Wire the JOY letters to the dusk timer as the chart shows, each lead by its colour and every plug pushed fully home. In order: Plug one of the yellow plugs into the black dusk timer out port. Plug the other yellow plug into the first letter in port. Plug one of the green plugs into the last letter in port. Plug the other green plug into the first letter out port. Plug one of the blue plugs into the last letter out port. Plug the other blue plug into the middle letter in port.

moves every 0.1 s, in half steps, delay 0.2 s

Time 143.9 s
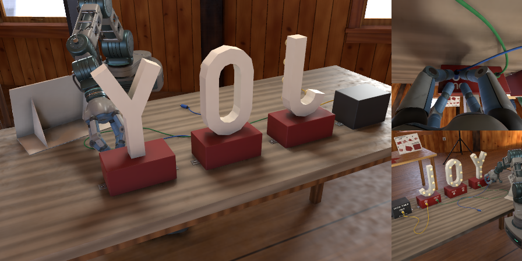C528 R436637477532576443588453487031t500477657i523500658m500527658r476500658e413549573

R488464525m500497499r488500501
R486456528m500491498r497500500
R490452526r511500499
R492458520m500494499r514500498
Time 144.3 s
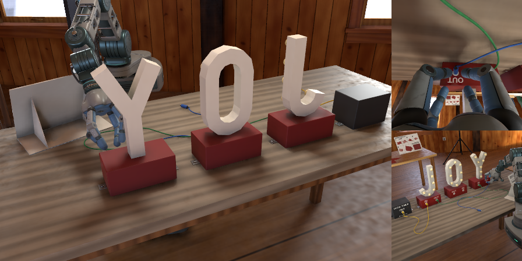C528 R434631482532575443588453487043t500473657i527500658m500535659r458500660e411545578

R494468516r512500498
R498482509
R500494503r503500499
R500500500
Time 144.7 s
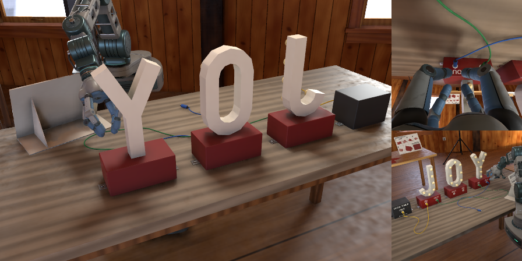C528 R433623486532576443588453487036t500473657i527500658m500528657r471500658e410540585

hold
hold
R501516496499502499500
R504534490499504499500t500504500i496500500m500496500r505500500
R509548484496506499500t500505498i492500497m500492497r508500497
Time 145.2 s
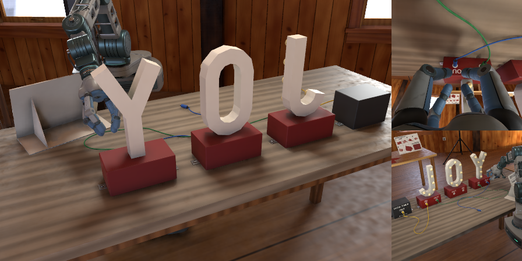C528 R433623486532576443587453487035t500473657i527500658m500527657r472500657e410540586

R510552480493506499500t500503500i496500500m500496500r504500500
R510552480494508497500t500506498i491500497m500491497r508500497
R510546480494508497500t500498501i502500501m500502501r498500501
R509534484494506497500t500505498i492500497m500492497r508500497
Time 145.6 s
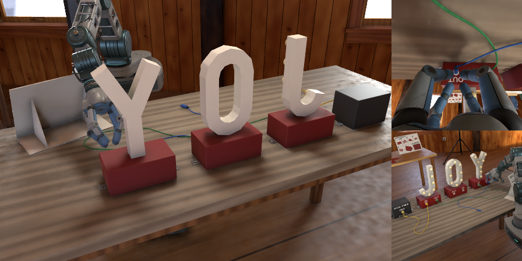C528 R434633482531573439586452485026t500477657i522500657m500522656r478500656e412543581

R504522490496504499500t500498501i504500502m500504502r497500502
R500510494
R500504497i507500503m500505502
Ri506500502
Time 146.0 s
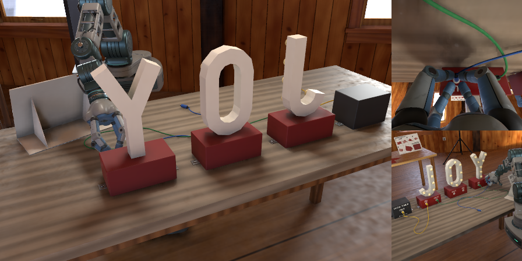C528 R436639479529571436585450483021t500479656i519500656m500519656r481500656e413547576

Rt500505500i499500501m500496500r504500500
Rt500510500i497500501m500490500
Rt500504500m500495500r505500500
Rt500505500i496500500m500495500r505500500
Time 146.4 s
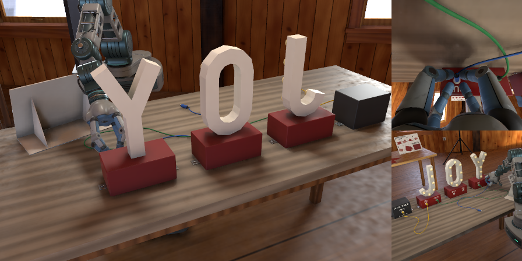C528 R436639479529571436585450483021t500480657i520500657m500521657r480500657e413547575

Ri495500500m500497500r505500500
Rt500501500i498500500m500499500r501500500
Rt500506497i490500495m500491496r509500496
Rt500512493i480500489m500482490r517500490
Rt500511495i483500491m500485492r515500492
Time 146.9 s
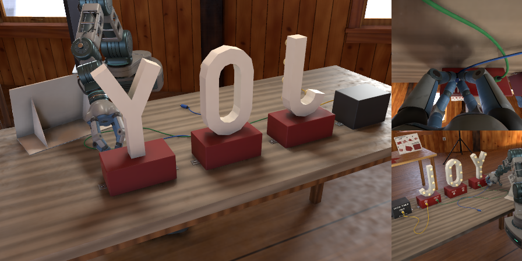C528 R436640479529571436585450483010t500485658i517500658m500514657r485500657e413547575

Rt500504498i492500496m500494497r506500497
R503500500i494500497
hold
Rt500498501i502500501m500502501r498500501
Rt500501500i497500499m500497499r503500499
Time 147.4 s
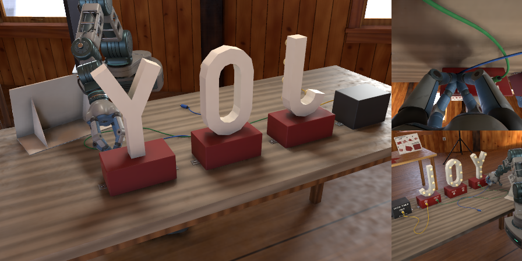C528 R436639479529571436585450483002t500489656i512500656m500510656r489500656e413547575

R503502497t500505498i491500496m500491496r509500496
R503502494t500509495i486500492m500486492r514500492
R504500493t500507497i489500494m500489494r511500494
R507500493t500506497i491500495m500490495r509500495
R507500493i490500495m500489494r510500495
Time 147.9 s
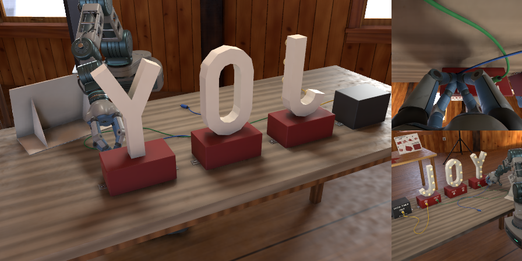C528 R436640478529571436585450483002t500489656i511500656m500510656r489500656e413548575

R508500491
R508498488m500490494
R509498487i491500495
R511498485m500490495r509500495
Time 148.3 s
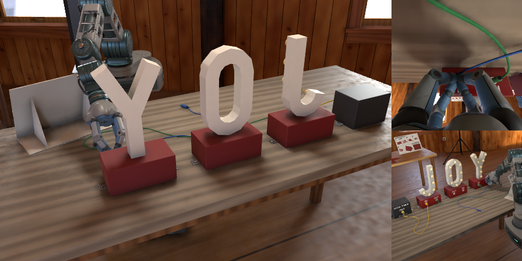C528 R436640478529571436585450483002t500489656i511500656m500510656r489500656e414548575

R512498484t500503499i495500498m500495498r505500498
R513498482t500502499i496500498r504500498
R513498482
R513498482
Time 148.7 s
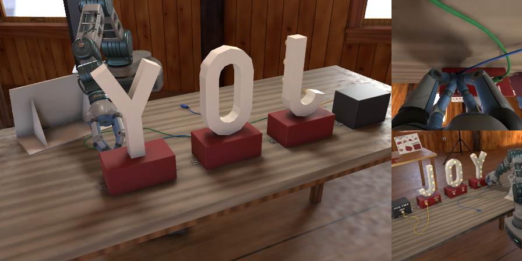C528 R436640478529572437585451482002t500489656i512500656m500510656r489500656e414548574

R512500484496500499500
R512500484
hold
hold
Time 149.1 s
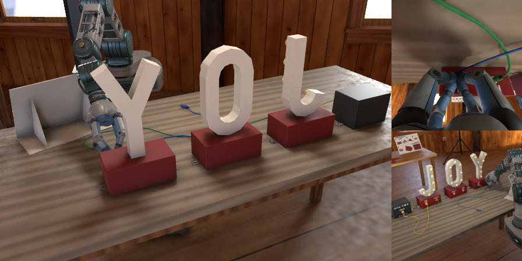C528 R436639478528572437585451482004t500487656i513500656m500510657r489500656e414548574

R508500488
R504500493
R501500499
R499500501
R499500501
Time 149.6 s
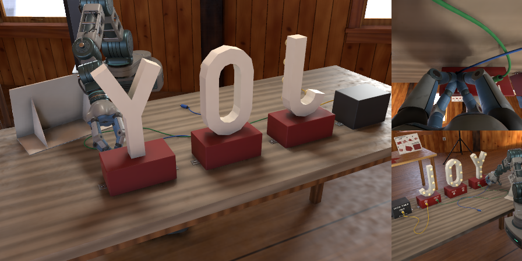C528 R436639478529572436585450483004t500487656i513500656m500510657r489500656e414548575

R500500500i494500498r505500497
R505500494t500504498i493500497m500493496r507500496
R508500491t500505498
R507500490t500502499i496500498m500497497r503500498
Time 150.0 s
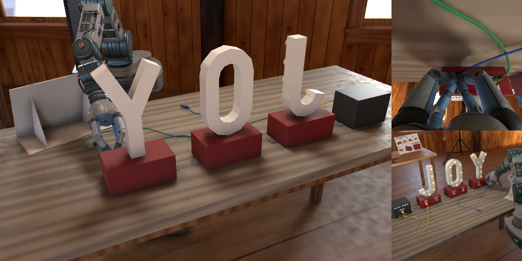C528 R436639478529571436585450483003t500488656i512500656m500510656r489500656e414548575

R507498490t500496500i503500500m500504500r496500500
Rt500492501i507500501m500509501r492500501
Rt500492501i508500501m500509501r492500501
Rt500494501i507500501m500506501
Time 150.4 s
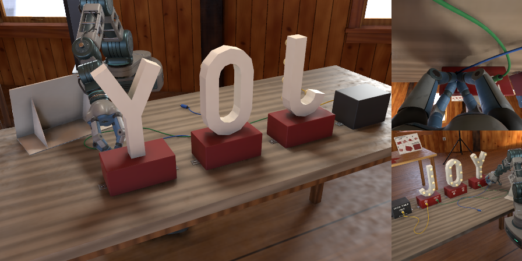C528 R436639478529571436585450483005t500487656i513500656m500511656r488500656e414548575

Rt500496501i505500501
R499502501i501500501
R496500504t500502500i496500499m500497499r503500499
Rt500506497i490500496m500492496r509500496
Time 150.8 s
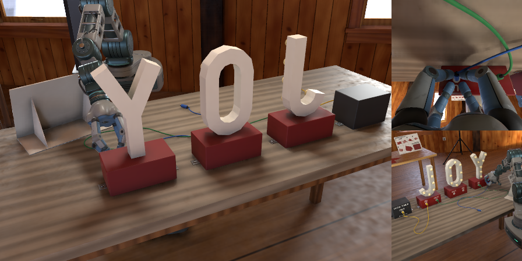C528 R437639477529571436585450483022t500478657i522500657m500519657r480500657e414548574

R496498504t500510495i486500493m500486493r514500493
R497496506t500500501i502500501m500503502r497500502
R495494509t500490503i512500503m500514504r486500504
R492492517t500487503i516500503m500515504r485500504
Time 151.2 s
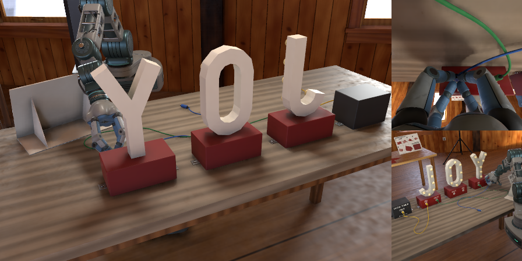C528 R436639478529571436585450483009t500483655i515500655m500511653r489500653e414548575

R490488523t500491500i514500501m500510501
R489478527t500498499i510500500
R489466527i506500500
R489454527i503500500
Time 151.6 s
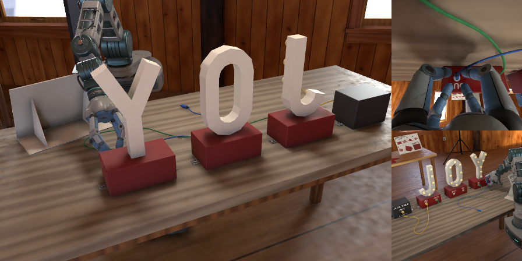C528 R435637481529571435585450483036t500471658i530500658m500526657r474500658e413546577

R488450525t500501500i496500500
R490458520i494500500
R492468515e490488526
R498484509
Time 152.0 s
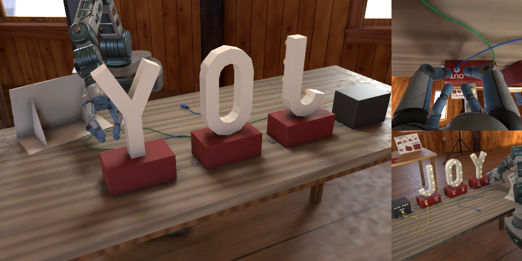C528 R432629486529571435585450483036t500472657i533500658m500527657r473500658e412540585

R499494501
Ri499500500
hold
hold
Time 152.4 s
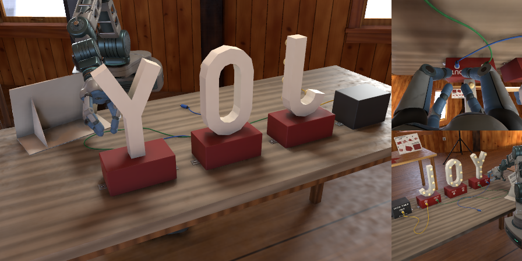C528 R431624488529571435585450483035t500473657i528500658m500527657r473500658e411538589

R503514494
R506530487t500504500i496500500m500496500r504500500
R510544477t500504498i492500497m500493497r508500497
R513546471t500503500i496500500m500496500r503500500
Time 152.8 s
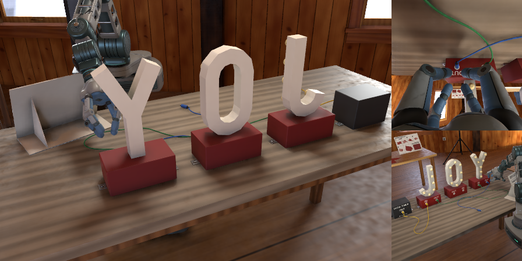C528 R432626487529571436585450483035t500473657i527500658m500527657r473500658e411539588

R514546470t500505498i491500496m500491497r509500496
R514540472t500501501i501500501m500501501r499500501
R512530478t500504498i492500497m500493497r509500497
R508520485t500497502i503500502m500503502r497500502
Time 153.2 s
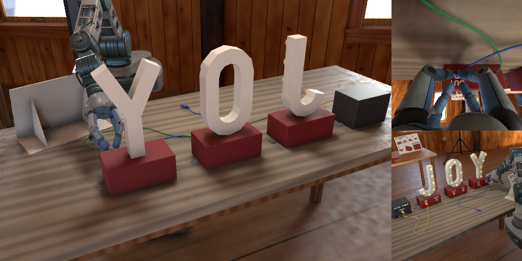C528 R434635482529571436585450483024t500478656i521500656m500521656r479500656e412544580

R504510493t500498501i505500502m500503502r496500502
Ri507500503r494500502
Ri507500503
Rt500505500i499500501m500496500r504500500
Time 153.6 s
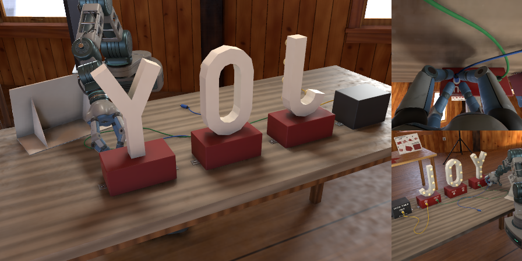C528 R436640479529571436585450483024t500477657i519500656m500520656r480500657e413548575

Rt500510500i495500500
R500500500t500505500m500495500r505500500
Rt500499500i494500499m500495500r505500500
Ri494500499m500495500r505500500
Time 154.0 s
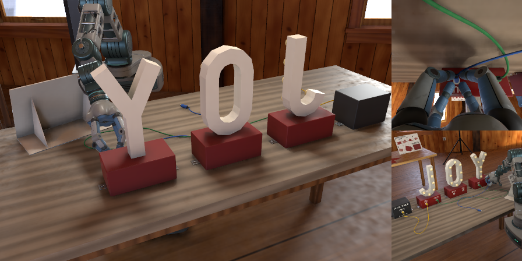C528 R436640479529571436585450483017t500483658i520500658m500519657r481500657e413548575

Rt500499500i494500499
Rt500508497i489500495m500491495r509500495
Rt500516492i479500487m500481488r519500488
Rt500518491i476500485m500478486r522500486
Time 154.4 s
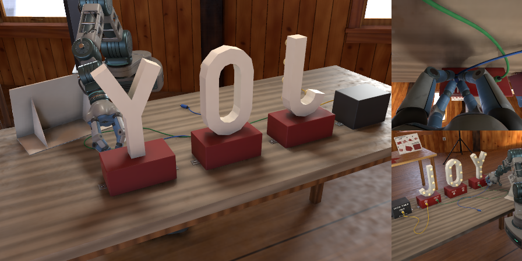C528 R436640479529571436585450483013t500481657i516500658m500513657r486500657e413548575

Rt500513493i481500488m500484490r516500490
Rt500510495i485500491m500487492r513500492
Rt500512494i482500489m500484490r515500490
Rt500514492i479500487m500482488r518500488
Rt500516491i477500485m500479486r520500486
Ri475500484m500478485r522500485
Rt500516491
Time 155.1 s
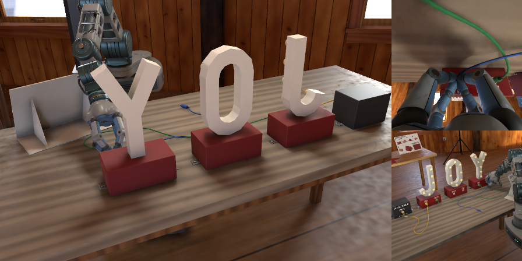C528 R436640479529571436585450483004t500486656i513500656m500509654r491500654e413548575

R503500497i476500484
R504500496
R504498493
R507498490
hold
R509500490
R511500488
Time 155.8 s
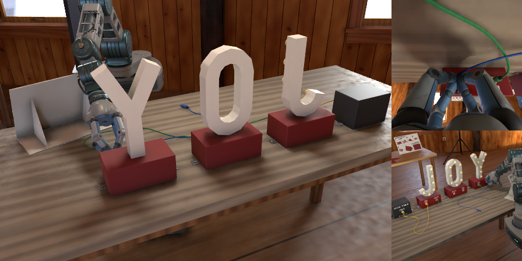C528 R436639478529571436585450483003t500487655i512500655m500509654r491500654e414548575

R511500485
hold
R510500483
R512500481
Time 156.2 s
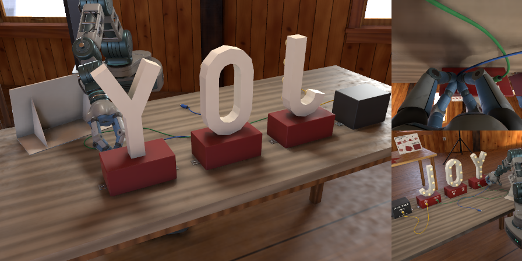C528 R436639478529572436585450482003t500487655i512500655m500509654r491500654e414548575

R513498480
hold
hold
Rt500512493i480500487m500482488r518500488
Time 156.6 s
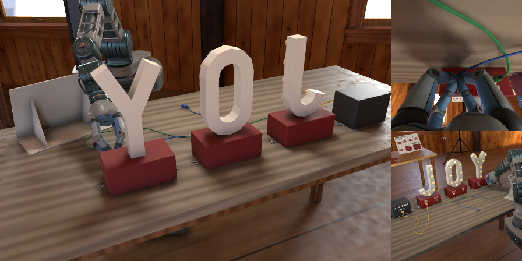C528 R436639478528572437585451482003t500487655i512500655m500509654r491500654e414548575

Rt500509496i485500492m500487492r513500492
Rt500505498i491500495m500492496r507500496
R512504484t500501500i496500499m500498499r502500499
R513504482i497500499m500498499r501500499
R515504481
R515504481
R516504479
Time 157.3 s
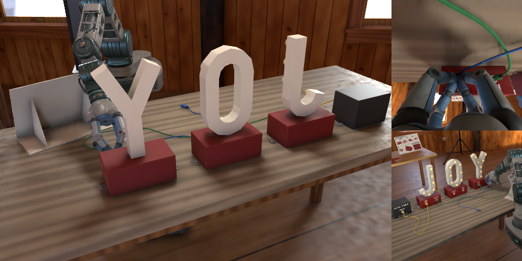C528 R436639477528572436585450482005t500486655i513500655m500511655r489500655e414548574

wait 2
R511504485
R505502491
R503502497
R499502501r503500499
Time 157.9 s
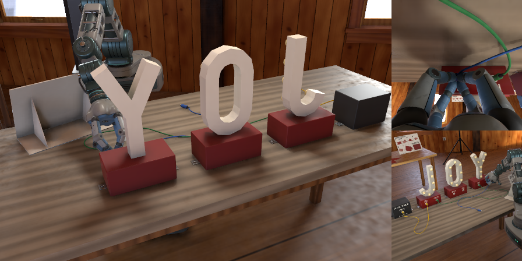C528 R437639477528572436585451482006t500486656i513500655m500511655r489500655e415548574

R499502501
R500502500
R504502496
R508502491
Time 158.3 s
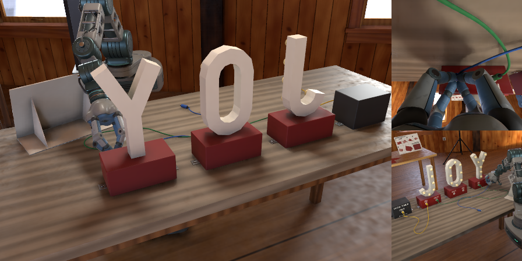C528 R436638478529571436585450483006t500486656i513500656m500511655r489500655e414548575

R507502490t500501500i499500499m500500499r500500499
Rt500497501i503500501m500505501r495500501
R505500491t500494502i506500502m500508502r492500502
Ri506500502m500508502r493500502
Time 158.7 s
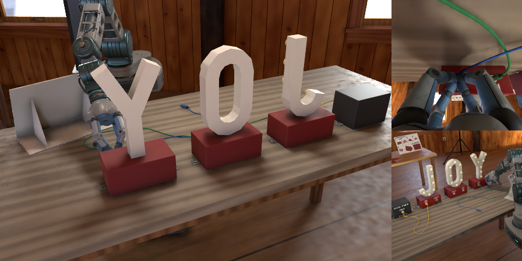C528 R436638477529571436585450483006t500486656i514500656m500511655r489500655e414548575

R505504494t500495501i506500501
R503504497i504500501
R500502500i503500501
R497502503i500500501
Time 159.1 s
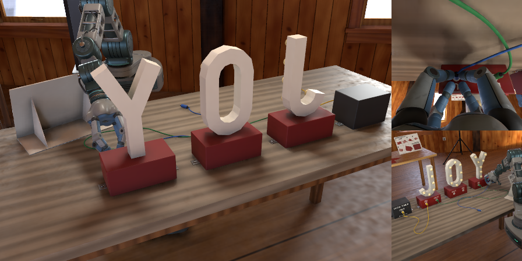C528 R437638476529571436585450483019t500480658i519500657m500519657r482500657e415548575

R496500504i499500500
R496498504
R497496506t500501500
R495496509t500495500i506500499m500507500r493500500
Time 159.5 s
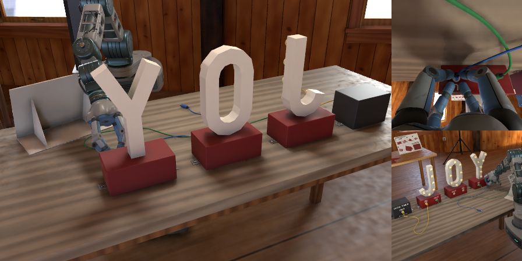C528 R437638477529571436585450483022t500478658i522500658m500520657r481500657e414548575

R494492516t500494500i506500500r492500500
R490488523
R490476526
R489466527i501500500
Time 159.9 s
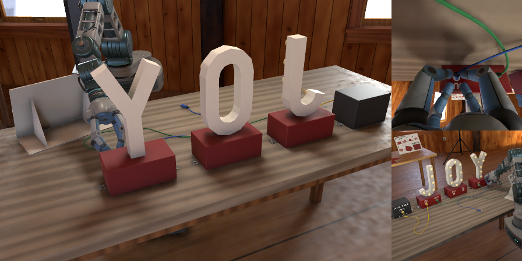C528 R436638478529571435585450483028t500476658i523500657m500523657r478500657e414546576

R489456527
R488452525
R490458520
R492468515
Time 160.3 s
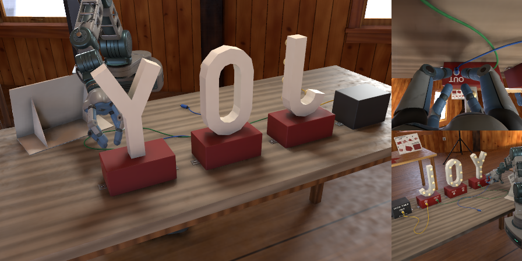C528 R433631484529571435585450483035t500473658i527500658m500527657r473500657e412541583

R496482507
hold
hold
R509502505504510501500
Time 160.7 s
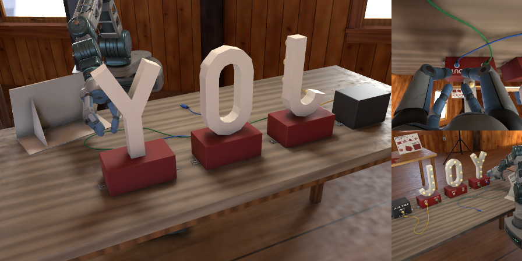C528 R432624488529571435585450483035t500473658i527500658m500527657r473500657e412538589

R517504510507524501500
R529504518510536504500e553486522
R535506527510546507500
R542506540507556507500
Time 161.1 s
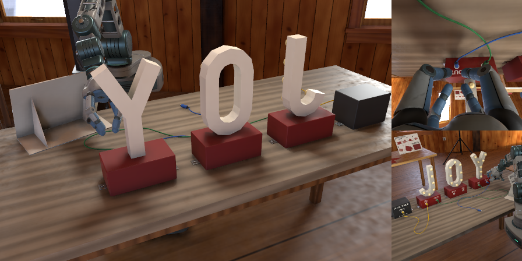C528 R432624488526572436584450478035t500473658i527500658m500527657r473500657e415537590

R546508553507562507500
R546510566505566507500
R543512574502568507500
R544512583499568507500
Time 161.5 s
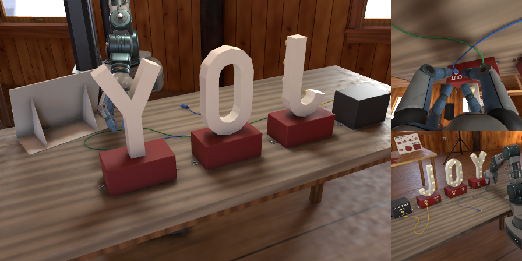C528 R439626495501577436572455448035t500473658i527500658m500527657r473500657e431534596

R542512590497568506500
R541514594497568503500
R541516597496568502500
R539516597494568497500
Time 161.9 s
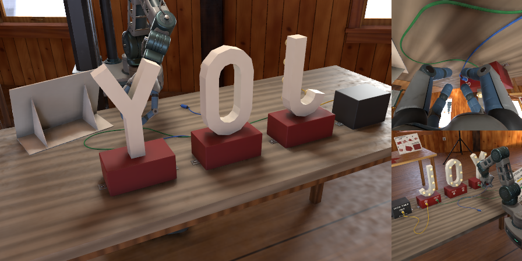C528 R447628511469577444542458420035t500473658i527500658m500527657r473500657e453534600

R539514597493568496500
R538512594493568496500
R538512592493566496500
R538512589494566495500e543514504
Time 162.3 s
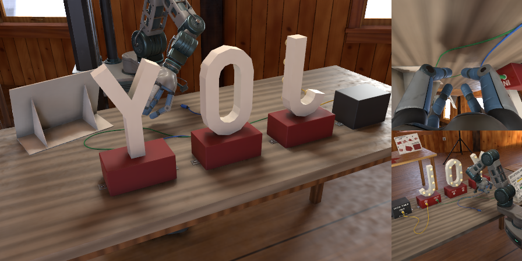C528 R455631534446576464494453412035t500473658i527500658m500527657r473500657e470537603

R540510587494566492500
R542508582495566493500
R548506581500568494500
R553504578504568496500
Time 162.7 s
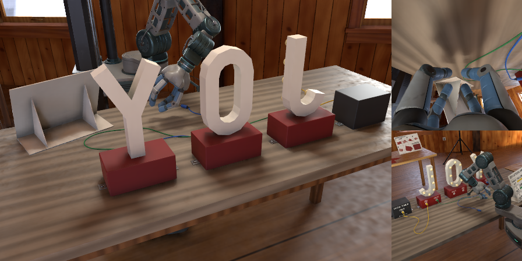C528 R463634554438577488453450427035t500473658i527500658m500527657r473500657e479539605

R556502572506566497500
R560498565510558498500
R558494555513548501500
R547490540514536502500
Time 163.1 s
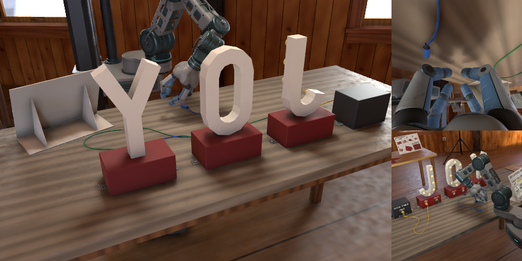C528 R472634569440579513426452453035t500473658i527500658m500527657r473500657e485542605

R535490527511524502500
R519494515507514501500
hold
hold
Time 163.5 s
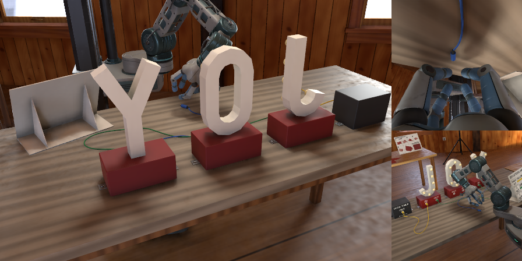C528 R484632580447576538415453475035t500473658i527500658m500527657r473500657e490546602

hold
hold
R500510500503500503500
R501522499503500506500
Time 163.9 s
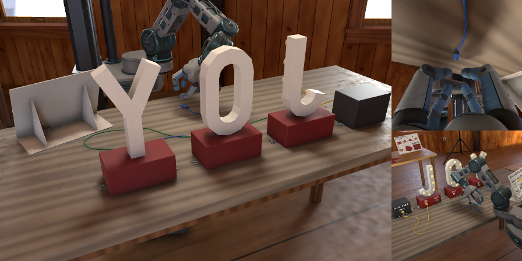C528 R485632581448575541414454477035t500473658i527500658m500527657r473500657e490547602

R503526500503500506500
R503524500504500504500
R503524500503500503500
R501526499503502503500
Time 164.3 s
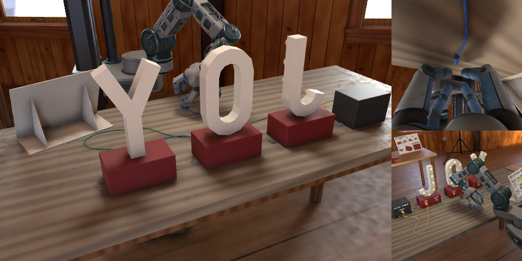C528 R485636581446573542416451476035t500473658i527500658m500527657r473500657e493550600

R501524501
R500522500
R500520500
R500518500
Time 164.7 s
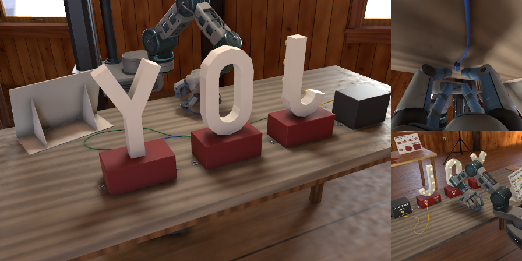C528 R485642581445571544417450475035t500473658i527500658m500527657r473500657e496553598

R500516500
R500514497
R501508499
hold
